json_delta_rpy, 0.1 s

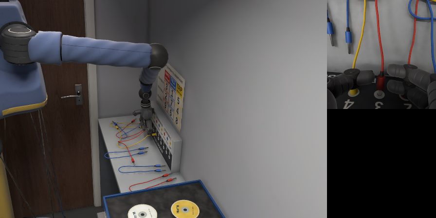R 758 -61 74, 8 -2 -100, 16 99 0, 20, tips 0 -23 159, 15 18 159, -15 21 160. Base. Camera -64 -1661 1144, 45 77 -45, 88 -48 6

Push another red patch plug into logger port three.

{"arm": {"position": {"x": -1.9, "y": 0.4, "z": -0.3}, "rotation": {"roll": 0.2, "pitch": 0.0, "yaw": -0.1}, "grip": 0.12, "thumb": {"thumb_x": 0.0, "thumb_y": 1.4, "thumb_z": -0.1}, "middle": {"middle_x": 0.0, "middle_y": -1.0, "middle_z": 0.2}}}
